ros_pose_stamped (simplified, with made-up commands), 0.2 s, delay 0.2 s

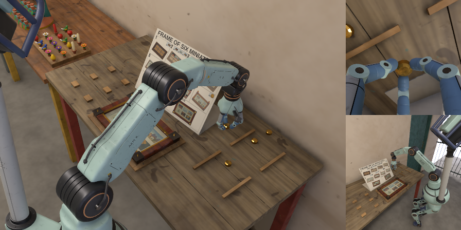R 554 -243 74, 1 0 -100, -7 100 0, 21, tips 0 -18 147, 17 10 146, -16 9 146. Base. Camera -453 -441 1075, 67 29 -69, 41 -91 1
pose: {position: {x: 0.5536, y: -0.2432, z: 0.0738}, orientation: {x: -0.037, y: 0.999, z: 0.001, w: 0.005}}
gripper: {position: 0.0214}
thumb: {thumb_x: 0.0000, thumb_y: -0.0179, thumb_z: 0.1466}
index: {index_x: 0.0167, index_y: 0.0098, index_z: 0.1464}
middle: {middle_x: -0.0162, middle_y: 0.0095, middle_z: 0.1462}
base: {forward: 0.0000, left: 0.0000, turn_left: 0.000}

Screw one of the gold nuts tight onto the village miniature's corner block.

pose: {position: {x: 0.4695, y: -0.2076, z: 0.0865}, orientation: {x: -0.281, y: 0.960, z: 0.003, w: 0.001}}
gripper: {position: 0.0066}
thumb: {thumb_x: 0.0000, thumb_y: -0.0126, thumb_z: 0.1444}
index: {index_x: 0.0105, index_y: 0.0053, index_z: 0.1431}
middle: {middle_x: -0.0094, middle_y: 0.0054, middle_z: 0.1433}
